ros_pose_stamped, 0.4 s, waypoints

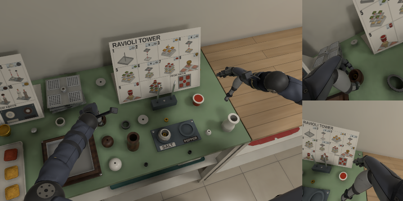R 560 -261 223, 11 41 -91, 97 -26 0, 96, tips 15 -12 123, 21 106 124, 4 106 125, -13 107 122, -28 104 102. L 678 240 34, 1 -21 -98, -100 -5 0, 25, tips 15 -18 125, 15 -73 126, 6 -44 74, -10 -41 66, -21 -39 60. Base. Camera 158 266 1015, 46 -24 -85, -35 -93 7
right_pose: {position: {x: 0.5603, y: -0.2614, z: 0.2225}, orientation: {x: -0.775, y: -0.594, z: -0.172, w: 0.130}}
right_gripper: {position: 0.0960}
right_thumb: {thumb_x: 0.0150, thumb_y: -0.0121, thumb_z: 0.1231}
right_index: {index_x: 0.0211, index_y: 0.1057, index_z: 0.1242}
right_middle: {middle_x: 0.0040, middle_y: 0.1064, middle_z: 0.1253}
right_ring: {ring_x: -0.0125, ring_y: 0.1068, ring_z: 0.1216}
right_little: {little_x: -0.0282, little_y: 0.1044, little_z: 0.1022}
left_pose: {position: {x: 0.6776, y: 0.2405, z: 0.0340}, orientation: {x: 0.720, y: -0.686, z: 0.075, w: 0.071}}
left_gripper: {position: 0.0250}
left_thumb: {thumb_x: 0.0150, thumb_y: -0.0183, thumb_z: 0.1245}
left_index: {index_x: 0.0149, index_y: -0.0727, index_z: 0.1258}
left_middle: {middle_x: 0.0063, middle_y: -0.0438, middle_z: 0.0738}
left_ring: {ring_x: -0.0096, ring_y: -0.0406, ring_z: 0.0661}
left_little: {little_x: -0.0215, little_y: -0.0392, little_z: 0.0597}
base: {forward: 0.0000, left: 0.0000, turn_left: 0.000}

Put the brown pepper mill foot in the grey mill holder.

right_pose: {position: {x: 0.5602, y: -0.2613, z: 0.2226}, orientation: {x: -0.775, y: -0.594, z: -0.172, w: 0.130}}
right_thumb: {thumb_x: 0.0149, thumb_y: -0.0120, thumb_z: 0.1231}
right_index: {index_x: 0.0211, index_y: 0.1056, index_z: 0.1243}
right_middle: {middle_x: 0.0039, middle_y: 0.1063, middle_z: 0.1253}
right_ring: {ring_x: -0.0126, ring_y: 0.1067, ring_z: 0.1216}
right_little: {little_x: -0.0282, little_y: 0.1043, little_z: 0.1022}
left_pose: {position: {x: 0.6777, y: 0.2406, z: 0.0376}, orientation: {x: 0.720, y: -0.686, z: 0.075, w: 0.071}}
left_gripper: {position: 0.0079}
left_thumb: {thumb_x: 0.0171, thumb_y: -0.0421, thumb_z: 0.1184}
left_index: {index_x: 0.0184, index_y: -0.0505, index_z: 0.1192}
left_middle: {middle_x: 0.0063, middle_y: -0.0439, middle_z: 0.0690}
left_ring: {ring_x: -0.0095, ring_y: -0.0406, ring_z: 0.0613}
left_little: {little_x: -0.0204, little_y: -0.0402, little_z: 0.0549}
